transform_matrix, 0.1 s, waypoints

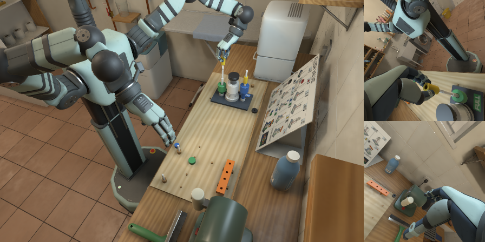R 537 -187 418, 0 0 -100, 100 0 0, 81, tips 13 -10 103, 18 89 104, 3 90 105, -11 90 102. L 412 397 255, 2 -3 -100, 39 92 -1, 11, tips 13 -27 104, 20 -51 105, 6 -50 105, -9 -35 47. Base. Camera 852 -433 883, -45 49 -75, 80 59 -9
right matrix: -0.001 1.000 -0.001 0.537 1.000 0.001 -0.001 -0.187 -0.001 -0.001 -1.000 0.418; gripper: 0.081; thumb: 0.013 -0.010 0.103; index: 0.018 0.089 0.104; middle: 0.003 0.090 0.105; ring: -0.011 0.090 0.102
left matrix: -0.919 0.393 0.024 0.412 0.392 0.919 -0.026 0.397 -0.032 -0.014 -0.999 0.255; gripper: 0.011; thumb: 0.013 -0.027 0.104; index: 0.020 -0.051 0.105; middle: 0.006 -0.050 0.105; ring: -0.009 -0.035 0.047
base: 0.000 0.000 0.000

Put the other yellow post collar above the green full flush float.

right matrix: 0.000 1.000 -0.001 0.537 1.000 0.000 0.000 -0.187 0.000 -0.001 -1.000 0.418
left matrix: -0.924 0.381 0.019 0.410 0.381 0.924 -0.025 0.401 -0.027 -0.015 -1.000 0.255; gripper: 0.000; thumb: 0.014 -0.046 0.097; index: 0.018 -0.041 0.101; middle: 0.005 -0.040 0.101
base: 0.001 0.000 -0.001
